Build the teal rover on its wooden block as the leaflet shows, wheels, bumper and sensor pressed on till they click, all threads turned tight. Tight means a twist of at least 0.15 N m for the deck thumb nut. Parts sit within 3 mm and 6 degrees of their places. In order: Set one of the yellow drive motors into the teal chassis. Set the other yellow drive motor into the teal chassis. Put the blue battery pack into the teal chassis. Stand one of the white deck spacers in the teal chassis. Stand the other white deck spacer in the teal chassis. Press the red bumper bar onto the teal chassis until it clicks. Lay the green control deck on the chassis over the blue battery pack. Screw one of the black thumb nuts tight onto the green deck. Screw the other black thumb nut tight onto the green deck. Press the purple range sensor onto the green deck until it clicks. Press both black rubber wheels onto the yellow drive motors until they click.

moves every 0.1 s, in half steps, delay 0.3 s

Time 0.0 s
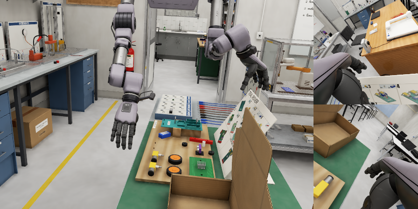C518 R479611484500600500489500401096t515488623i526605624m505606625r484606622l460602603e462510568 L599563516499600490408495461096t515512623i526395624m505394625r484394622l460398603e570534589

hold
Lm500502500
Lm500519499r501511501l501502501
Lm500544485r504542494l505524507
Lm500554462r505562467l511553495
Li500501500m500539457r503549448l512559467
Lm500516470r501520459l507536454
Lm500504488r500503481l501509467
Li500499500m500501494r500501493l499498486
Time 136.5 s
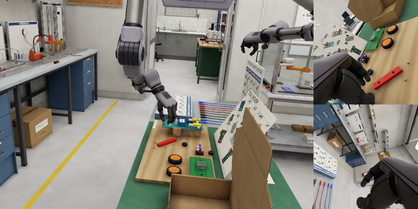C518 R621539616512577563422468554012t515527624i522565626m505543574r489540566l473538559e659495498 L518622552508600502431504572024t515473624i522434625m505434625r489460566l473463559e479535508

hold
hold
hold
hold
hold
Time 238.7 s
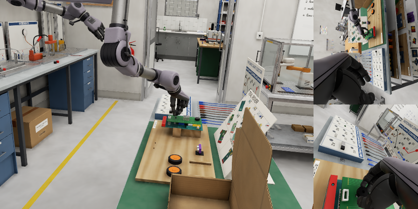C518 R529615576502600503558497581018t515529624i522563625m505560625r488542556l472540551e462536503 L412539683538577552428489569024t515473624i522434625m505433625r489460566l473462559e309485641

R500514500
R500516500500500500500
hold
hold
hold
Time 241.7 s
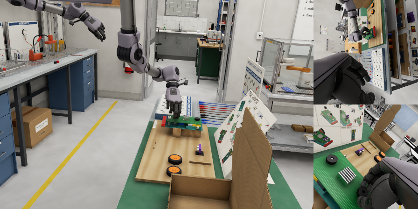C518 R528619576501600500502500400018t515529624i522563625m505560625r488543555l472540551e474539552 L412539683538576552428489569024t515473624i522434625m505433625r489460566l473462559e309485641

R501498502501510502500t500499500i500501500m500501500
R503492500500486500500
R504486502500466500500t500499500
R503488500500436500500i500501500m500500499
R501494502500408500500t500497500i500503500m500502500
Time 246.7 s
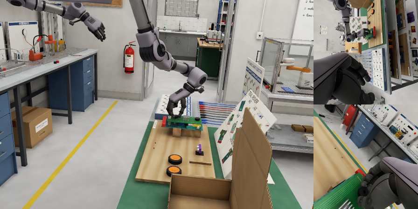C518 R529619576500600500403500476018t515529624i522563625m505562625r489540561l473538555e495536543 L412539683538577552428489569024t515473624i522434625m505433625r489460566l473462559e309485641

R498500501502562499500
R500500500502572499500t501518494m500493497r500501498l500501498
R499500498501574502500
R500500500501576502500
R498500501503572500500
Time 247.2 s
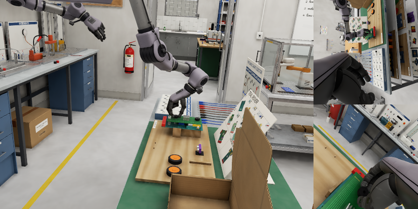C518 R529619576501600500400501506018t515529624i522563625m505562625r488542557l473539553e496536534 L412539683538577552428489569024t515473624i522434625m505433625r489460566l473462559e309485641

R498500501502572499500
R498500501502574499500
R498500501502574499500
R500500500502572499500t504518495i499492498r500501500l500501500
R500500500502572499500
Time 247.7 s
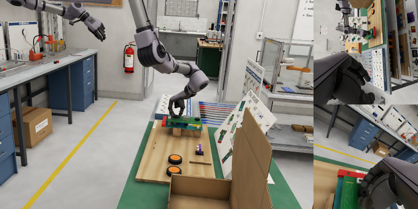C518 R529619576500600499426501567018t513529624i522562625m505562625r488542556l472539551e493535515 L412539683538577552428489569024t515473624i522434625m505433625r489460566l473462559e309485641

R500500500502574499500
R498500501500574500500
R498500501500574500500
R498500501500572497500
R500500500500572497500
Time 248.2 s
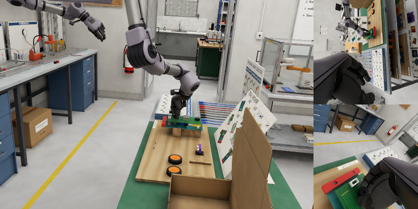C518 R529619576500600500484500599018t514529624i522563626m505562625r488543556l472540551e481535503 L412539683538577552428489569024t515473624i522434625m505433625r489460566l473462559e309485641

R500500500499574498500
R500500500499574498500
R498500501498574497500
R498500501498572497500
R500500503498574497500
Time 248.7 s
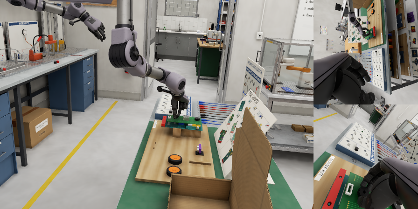C518 R529619576499600500548500588018t514529624i522563626m505562625r488543556l472540551e464536505 L412539683538577552428489569024t515473624i522434625m505433625r489460566l473462559e309485641

R501500502499574498500
R501500502499572498500
R501500502498572497500
R501500502496574498500
R501500502497576500500
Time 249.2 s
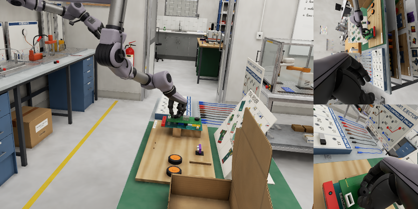C518 R528619576499600501592501540018t514529624i522563626m505562625r488543556l472540551e454538514 L412539683538576552428489569024t515473624i522434625m505433625r489460566l473462559e309485641

R501500502497576500500
R501500502497574500500
R501498502498572501500
R501498502498572501500
R501500502497574500500t504518495i499491497
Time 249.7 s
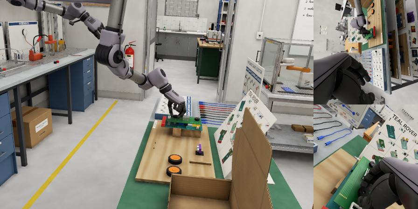C518 R529619577500600500598500481018t514529624i522563626m505562625r488543556l472540551e453539526 L412539683538576552428489569024t515473624i522434625m505433625r489460566l473462559e309485641

R501500502497574500500
R501498502498574501500
R501498502498574501500
R501498502498576501500
R503498500498574501500
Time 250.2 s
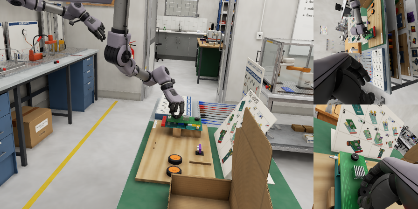C518 R529619576500600501566500425018t514530624i522563626m505562625r488543556l472540551e460540540 L412539683538576552428489569024t515473624i522434625m505433625r489460566l473462559e309485641

R503498500500572503500
R503498500500572503500
R503498500498574501500
R501498502498562501500t502511497i500494498m500495498
Rt500502500i500499500m500499500
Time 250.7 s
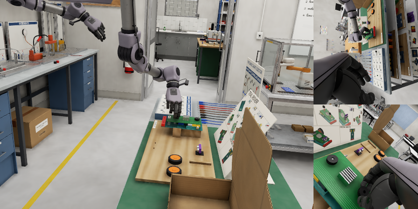C518 R529619576501600501505501400018t515530624i522563626m505562625r488543556l472540551e473539551 L412539683538576552428489569024t515473624i522434625m505433625r489460566l473462559e309485641

R500494500500502503500t500499500i500501500m500501500
R500488500500480503500
R501486502501456502500t500499500
R500490500500426500500i500501500m500501500
R498496501500402500500t500496500i500504500m500504500
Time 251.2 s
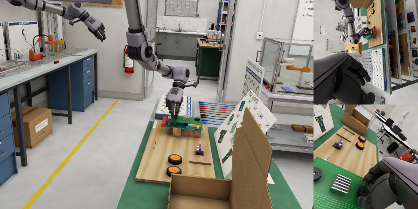C518 R529618576500600500468500405022t514528625i522565626m505564626r488543556l472540551e480538553 L412539683538577552428489569024t515473624i522434625m505433625r489460566l473462559e309485641

R497498500500394500500t500497500r500499503l500499502
R498498501499392498500r500497506l500499504
R497500500500390497500r500497507l500499504
R497500500502394499500t501500500r500499506l500499505
R499500498502392499500r500500504l500499504
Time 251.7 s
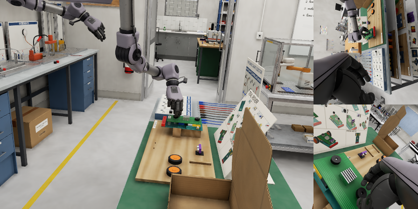C518 R529616577499600500541501409028t514525625i522568626m505568625r488542557l472540552e463540544 L412539683538577552428489569024t515473624i522434625m505433625r489460566l473462559e309485641

R498500501502390499500l500499503
R497500500502390499500r500500502l500499502
R499500498502394499500
R499500498502394499500
R500500497503398500500
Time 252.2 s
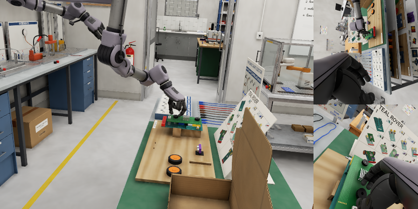C518 R528616577499600499598501482029t515525625i522569626m505568625r489540565l473538559e452539523 L412539683538577552428489569024t515473624i522434625m505433625r489460566l473462559e309485641

R500500497503404500500
R502498499503408500500
R500498500503406500500
R501498502501404502500
R500500500501400502500
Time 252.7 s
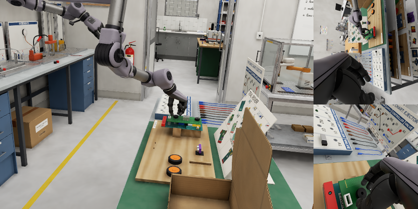C518 R528616576500600499574501567029t515525625i522569626m505568625r489540566l473538559e459537507 L412539683538577552428489569024t515473624i522434625m505433625r489460566l473462559e309485641

R500498500501396502500
R502498499501390502500
R503498500501394504500
R501498502501394504500
R503498500501392504500
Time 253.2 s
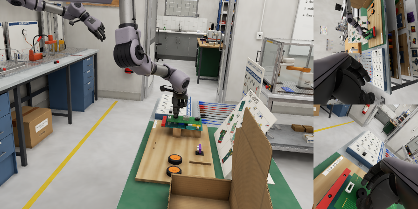C518 R528616576502600499494501600029t515525625i522569626m505568625r489540566l473538559e482534502 L412539683538577552428489569024t515473624i522434625m505433625r489460566l473462559e309485641

R503500500500392503500
R501500502500392503500
R500502503497392502500
R500502500497390502500
R500504503497412502500
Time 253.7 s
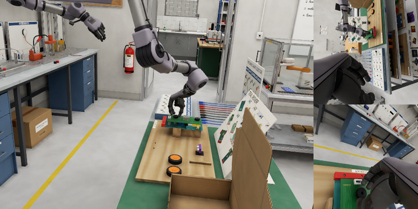C518 R529616576502600501415501552029t515525625i522569626m505568625r489540566l473538559e495536522 L412539683538576552428489569024t515473624i522434625m505433625r489460566l473462559e309485641

R498510501498438501500
R498512501497466500500
hold
hold
hold
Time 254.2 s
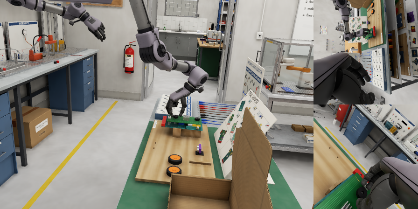C518 R529618576500600501402500479029t515525625i522569626m505568625r489540566l473538559e495536542 L412539683538576552428489569024t515473624i522434625m505433625r489460566l473462559e309485641

R500500500t500503500i500496500m500498500
Rt500506500i499494500m500495500
Ri499493500m500495500
Rt500501500i499493500m500495500
R500502500i500498499m500494499
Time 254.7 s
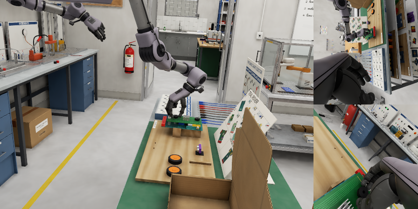C518 R529619576500600500403500476025t515526625i522567626m505567625r489540566l473538559e495536543 L412539683538577552428489569024t515473624i522434625m505433625r489460566l473462559e309485641

Rt500507498i500495498m500498499r500500499
Rt501515496i499493497m500497498r500500497l500500498
Rt502521494i499490497m500494497
Rt502514496i499492498m500495498r500500497l500500497
Rr500500497
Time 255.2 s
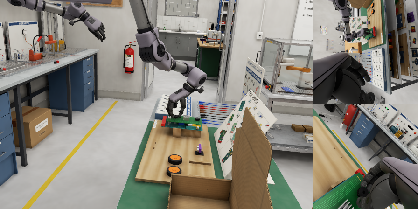C518 R529619576500600500403500477019t515529624i522563626m505562625r489540565l473538559e495536543 L412539683538577552428489569024t515473624i522434625m505433625r489460566l473462559e309485641

Rr500500497l500500498
Rr500500497l500500498
hold
R500500500500506500500r500501497l500501498
R500500500500532500500
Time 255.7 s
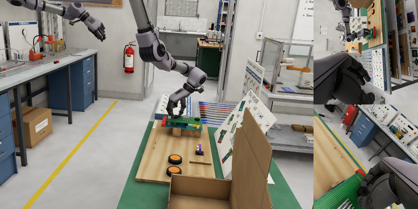C518 R529619576500600500403500477018t515529624i522563626m505562625r489540561l473538556e495536543 L412539683538577552428489569024t515473624i522434625m505433625r489460566l473462559e309485641

R500500500500558500500r500501498l500501498
R499500498501572502500
R499500498501574502500t502514496i499491497r500501499l500501498
R499500498502574499500t502516496i499490497m500494498
R500500500502576499500t502517495m500493497r500501499l500501499
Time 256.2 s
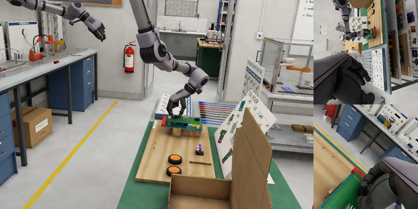C518 R529619576500600500401500510019t515529624i522563626m505562625r488542557l473539552e496536535 L412539683538577552428489569024t515473624i522434625m505433625r489460566l473462559e309485641

R500500500503574500500t503518495i499489497
R500500500501574502500
R498500501500572500500
R497500500502574499500
R499500498502574499500
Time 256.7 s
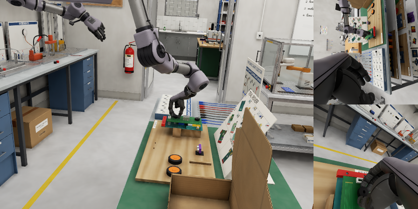C518 R529619576500600500428500570018t515529624i522563626m505562625r488543556l472540551e493535516 L412539683538577552428489569024t515473624i522434625m505433625r489460566l473462559e309485641

R500500500502574499500
R498500501502576499500
R498500501502574499500
R498500501500574497500
R500500500499574498500
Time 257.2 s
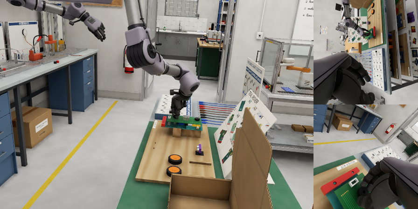C518 R529619576500600500480500598018t515529624i522563626m505562625r488543556l472540551e485534505 L412539683538577552428489569024t515473624i522434625m505433625r489460566l473462559e309485641

R500500500499574498500
R500500500499574498500
R498500501500574497500
R498500501500574497500
R500500503499574498500
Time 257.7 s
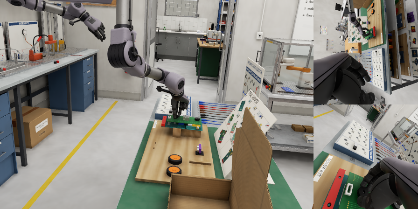C518 R529619576499600500551501586018t515529625i522563626m505562625r488543556l472540551e465536505 L412539683538577552428489569024t515473624i522434625m505433625r489460566l473462559e309485641

R500500503499574498500
R500500503498574497500
R500500503498574497500
R501500502499574498500
R501500502499574498500
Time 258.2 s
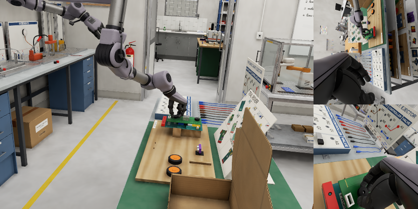C518 R529619576499600500593501537018t515529625i522563626m505562625r488543556l472540551e454538514 L412539683538577552428489569024t515473624i522434625m505433625r489460566l473462559e309485641

R501500502497576500500
R501498502497574500500
R501498502500574500500
R501500502500574500500
R501500502497574500500
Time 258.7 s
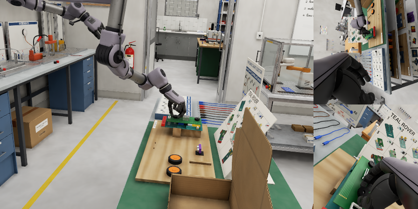C518 R529619576500600500596500471018t514529625i522563626m505562625r488543556l472540551e454540528 L412539683538576552428489569024t515473624i522434625m505433625r489460566l473462559e309485641

R501498502497574500500
R501498502498574501500
R501498502498572501500t504519494i499489496m500494498
R501498502498574501500
R501498502498576501500
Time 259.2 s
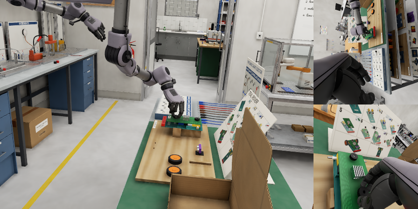C518 R529619576500600501557500418018t514529625i522563626m505562625r488543556l472540551e462540542 L412539683538576552428489569024t515473624i522434625m505433625r489460566l473462559e309485641

R503498500498576501500
R503498500498574501500
R503498500500572503500
R503498500500568503500t502513496i499492497m500495498
R503498500498540501500t501504499i500498499m500499499
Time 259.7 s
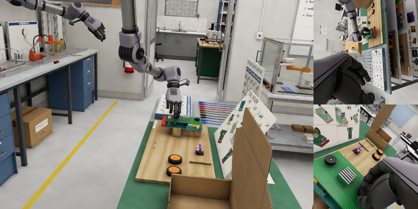C518 R529619576501600500495500400018t515530624i522563626m505562625r488543556l472540551e475538552 L412539683538576552428489569024t515473624i522434625m505433625r489460566l473462559e309485641

R500496500498508501500t500499500i500501500m500501500
R500490500500482500500
R500486500500462500500t500499500m500501500
R500490500500432500500i500501500
R498494501500408500500t500497500i500504500m500503500r500500501l500500501
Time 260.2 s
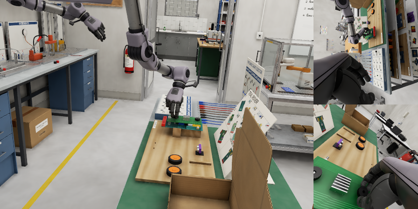C518 R529618576500600500470500405022t515528625i522565626m505564625r488543556l472540551e480537553 L412539683538576552428489569024t515473624i522434625m505433625r489460566l473462559e309485641

R496498501500396500500t500497500m500504500r500499505l500499504
R498498501500394500500l501498505
R498500501500392500500m500502500r500499505l501498506
R499500498500392497500r500499505
R497500500500392497500r500499504l500500503
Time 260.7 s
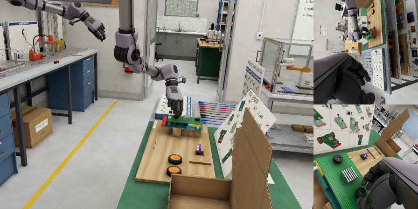C518 R529616577499600500547501412028t515525625i522568626m505567625r488542560l473539555e464540544 L412539683538577552428489569024t515473624i522434625m505433625r489460566l473462559e309485641

R497500500502390499500r500499503
R500500500503392500500r500499502
R499500498502392499500
R499500498502394499500
R499500498503396500500
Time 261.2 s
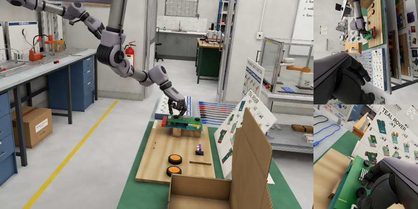C518 R529616577499600499599501488029t515525624i522569626m505568625r489540565l473538559e452539524 L412539683538577552428489569024t515473624i522434625m505433625r489460566l473462559e309485641

R502498499503402500500
R502498499503406500500
R500500500503410500500
R500500500503408500500
R502500499501404502500
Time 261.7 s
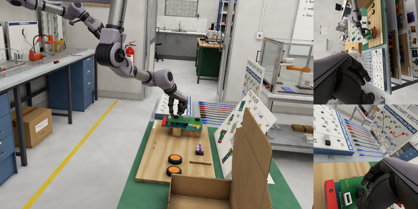C518 R528616576500600499571501571029t515525624i522569626m505568625r489540566l473538559e458537508 L412539683538577552428489569024t515473624i522434625m505433625r489460566l473462559e309485641

R500498500501398504500
R501496502501392504500
R500498500502392503500
R503498500502390503500
R503498500500392503500
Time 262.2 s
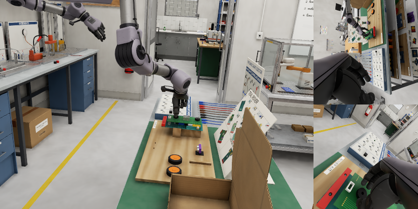C518 R528616576501600499501501600029t515525624i522569626m505568625r489540566l473538559e475535501 L412539683538576552428489569024t515473624i522434625m505433625r489460566l473462559e309485641

R501498502500392503500
R500500500498390504500
R500502500497394502500
R501502502498392501500
R500504503497404502500
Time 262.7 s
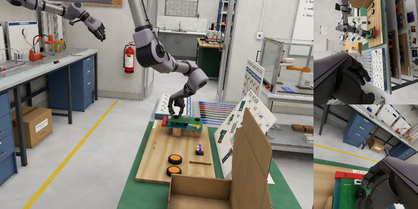C518 R529617576501600501412501548029t515525624i522569626m505568625r489540566l473538559e495536520 L412539683538576552428489569024t515473624i522434625m505433625r489460566l473462559e309485641

R500510503497428502500
R498512501497458502500
R499508498497482500500
hold
hold
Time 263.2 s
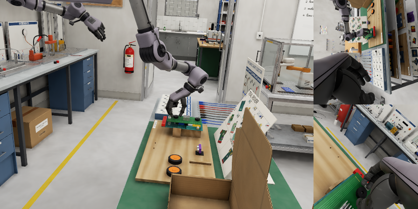C518 R529619576500600501402500479029t515525624i522569626m505568625r489540566l473538559e495536542 L412539683538576552428489569024t515473624i522434625m505433625r489460566l473462559e309485641

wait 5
R500502500t500503500i500496500m500498501
Rt500505500i499493500m500494501
Rt500505500m500495500
Rt500500499i499493500m500494500
Rt500504499i500496499m500498499
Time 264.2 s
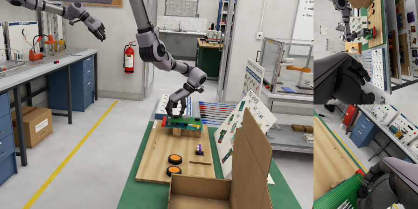C518 R529619576500600500403500477025t515526625i522566626m505566625r489540566l473538559e495536543 L412539683538577552428489569024t515473624i522434625m505433625r489460566l473462559e309485641

Rt501511497i500494498m500496498r500500498l500500499
Rt502518495i499492497m500494497r500500497l500500497
Rt502519495i499491497m500493497r500500497
Ri499490497r500500497l500500498
Rm500493497r500500497l500500498
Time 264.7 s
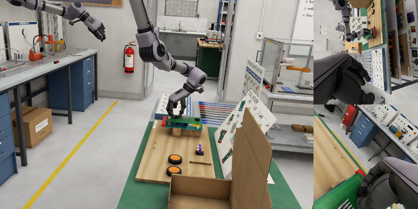C518 R529619576500600500403500477020t515528624i522562626m505562625r489540566l473538559e495536543 L412539683538577552428489569024t515473624i522434625m505433625r489460566l473462559e309485641

R498500501r500500497l500500498
Rr500500497l500500498
hold
R498500501500510500500r500501498l500501498
R498500501500538500500
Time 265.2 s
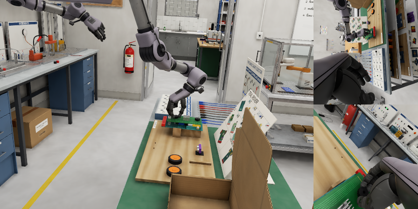C518 R529619576500600500403500477018t515529624i522562626m505561625r489540560l473538555e495536543 L412539683538577552428489569024t515473624i522434625m505433625r489460566l473462559e309485641

R500500500501562502500
R500500500501572502500r500501498l500501498
R500500500500574500500
R500500500502574499500
R500500500503574500500
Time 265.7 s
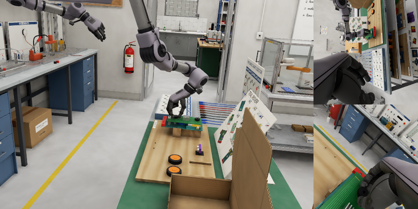C518 R529619576500600500400500500018t515529624i522562626m505562625r488541558l473539553e496536538 L412539683538577552428489569024t515473624i522434625m505433625r489460566l473462559e309485641

R500500500503574500500
R501500502502574499500
R498500501502572499500
R500500500502572499500
R501500502502574499500
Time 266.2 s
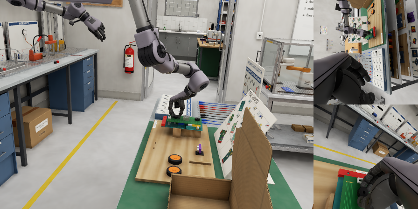C518 R529619576500600500426500567018t514529624i522562626m505562625r488542556l472540551e493535515 L412539683538577552428489569024t515473624i522434625m505433625r489460566l473462559e309485641

R501500502502574499500
R500500500502572499500
R498500501500574500500
R498500501500574500500
R501500502499574498500
